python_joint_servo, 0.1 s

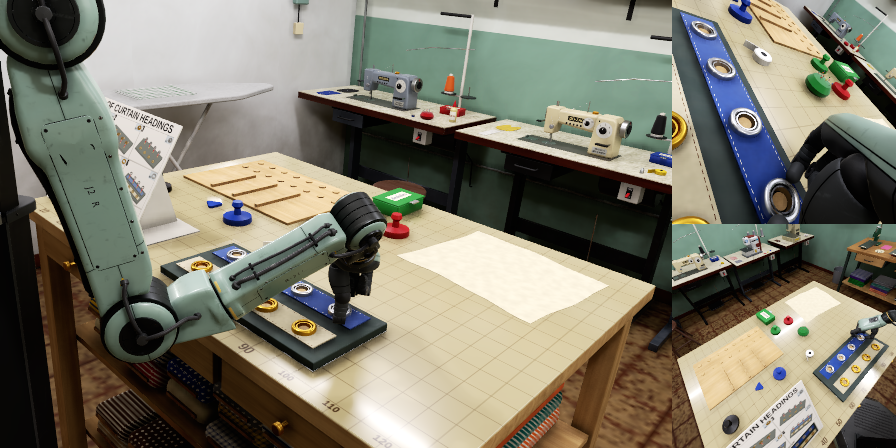R joints -34 6 112 32 -97 -52, 379 341 29, 0 0 -100, -11 99 0, 23, tips 22 26 129, 23 84 130, 8 54 76, -14 51 68. Torso joints 704. Base. Camera 540 -622 595, -18 91 -37, 97 22 7
arm.servo_j([-0.589, 0.096, 1.948, 0.565, -1.687, -0.916])
arm.gripper.move(0.023)
arm.move_thumb(0.022, 0.026, 0.129)
arm.move_index(0.023, 0.084, 0.130)
arm.move_middle(0.008, 0.054, 0.076)
arm.move_ring(-0.014, 0.051, 0.068)
torso.move(0.704)
base.move(0.000, 0.000, 0.000)

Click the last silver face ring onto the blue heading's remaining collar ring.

arm.servo_j([-0.589, 0.102, 1.963, 0.566, -1.705, -0.905])
arm.gripper.move(0.027)
arm.move_thumb(0.022, 0.022, 0.130)
arm.move_index(0.022, 0.087, 0.130)
